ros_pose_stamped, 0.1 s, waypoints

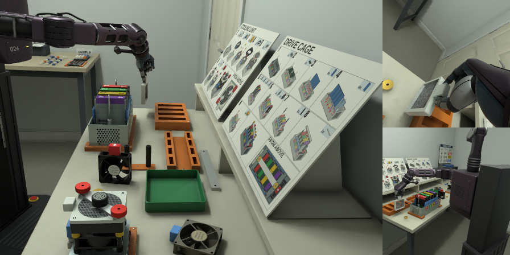R 526 190 154, 17 4 -98, -21 98 0, 14, tips 12 21 104, 13 57 105, 6 37 55, -8 34 50, -17 33 45. Base. Camera 994 -1005 458, -20 91 -37, 97 24 6
pose: {position: {x: 0.5262, y: 0.1901, z: 0.1541}, orientation: {x: -0.108, y: 0.990, z: 0.011, w: 0.087}}
gripper: {position: 0.0138}
thumb: {thumb_x: 0.0123, thumb_y: 0.0206, thumb_z: 0.1042}
index: {index_x: 0.0128, index_y: 0.0567, index_z: 0.1054}
middle: {middle_x: 0.0057, middle_y: 0.0372, middle_z: 0.0550}
ring: {ring_x: -0.0079, ring_y: 0.0338, ring_z: 0.0502}
little: {little_x: -0.0174, little_y: 0.0334, little_z: 0.0450}
base: {forward: 0.0000, left: 0.0000, turn_left: 0.000}

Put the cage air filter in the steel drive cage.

pose: {position: {x: 0.5160, y: 0.1754, z: 0.1917}, orientation: {x: -0.004, y: 0.996, z: 0.000, w: 0.088}}
gripper: {position: 0.0000}
thumb: {thumb_x: 0.0136, thumb_y: 0.0296, thumb_z: 0.1024}
index: {index_x: 0.0137, index_y: 0.0487, index_z: 0.1030}
middle: {middle_x: 0.0058, middle_y: 0.0382, middle_z: 0.0527}
ring: {ring_x: -0.0080, ring_y: 0.0343, ring_z: 0.0486}
little: {little_x: -0.0174, little_y: 0.0339, little_z: 0.0440}
base: {forward: 0.0001, left: 0.0000, turn_left: 0.000}
